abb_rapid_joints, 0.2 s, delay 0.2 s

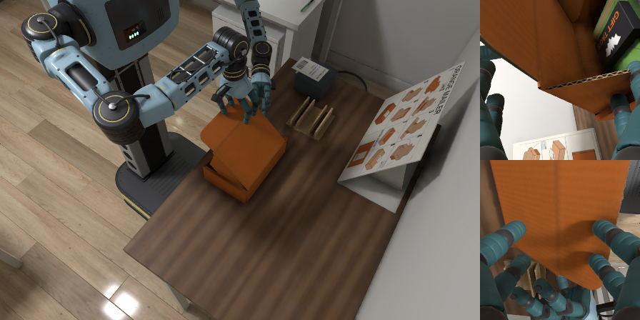R joints 80 14 -81 99 75 -97 -101, 428 22 1008, 11 1 -99, -99 -6 -11, 59, tips 18 -38 131, 19 37 131, -19 37 131, -19 -38 131. L joints -2 55 -34 115 132 -14 -91, 451 98 943, 57 -80 -18, -12 14 -98, 112, tips 19 67 130, 19 -66 131, -19 -65 131, -19 61 133. Torso joints 745. Base. Camera 828 -501 1776, -32 43 -84, 79 62 1
T_ROB_R: MoveAbsJ [79.9,14.3,-80.8,98.8,75.0,-96.8,-101.0], vmax, fine, tool0;
T_ROB_R: g_MoveTo 58.7;
T_ROB_R: Set_thumb [18.5,-38.0,131.3];
T_ROB_R: Set_index [18.6,36.9,131.2];
T_ROB_R: Set_middle [-18.6,37.0,131.1];
T_ROB_R: Set_ring [-18.6,-37.9,130.9];
T_ROB_L: MoveAbsJ [-1.8,54.9,-33.7,115.3,132.2,-13.8,-91.3], vmax, fine, tool0;
T_ROB_L: g_MoveTo 111.7;
T_ROB_L: Set_thumb [18.9,67.4,130.4];
T_ROB_L: Set_index [18.6,-65.7,131.0];
T_ROB_L: Set_middle [-18.6,-65.3,131.4];
T_ROB_L: Set_ring [-18.6,60.7,132.5];
Set_torso [744.6];
Set_base [0.0,0.0,0.0];

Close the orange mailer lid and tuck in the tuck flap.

T_ROB_R: MoveAbsJ [77.2,15.2,-83.7,101.2,70.8,-93.9,-99.3], vmax, fine, tool0;
T_ROB_R: g_MoveTo 60.4;
T_ROB_R: Set_thumb [18.5,-38.1,131.3];
T_ROB_R: Set_index [18.6,37.9,131.4];
T_ROB_R: Set_middle [-18.6,38.1,131.2];
T_ROB_R: Set_ring [-18.6,-38.3,130.8];
T_ROB_L: MoveAbsJ [-1.8,54.3,-33.6,114.5,132.3,-14.4,-91.6], vmax, fine, tool0;
T_ROB_L: g_MoveTo 103.7;
T_ROB_L: Set_thumb [18.1,63.1,131.7];
T_ROB_L: Set_index [18.6,-65.4,131.1];
T_ROB_L: Set_middle [-18.6,-65.6,131.3];
T_ROB_L: Set_ring [-18.6,88.1,118.1];
Set_base [0.0,-0.1,0.0];
